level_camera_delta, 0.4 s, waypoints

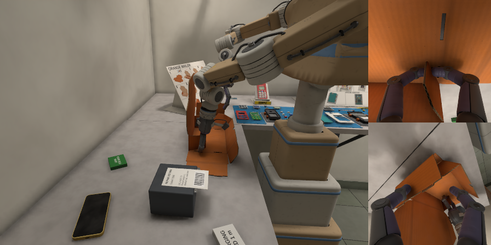R 154 301 947, -21 91 -35, 63 -14 -76, 78, tips 0 -46 146, 0 49 146. L 58 413 720, -16 99 4, -11 3 -99, 0, tips 0 10 127, 0 -4 128. Base. Camera 412, 0 38 93, 100 1 0

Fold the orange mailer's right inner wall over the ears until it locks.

R509505493503491506521t500484501i500509500 L501506501501500500501t500491497i500512494 B500500500
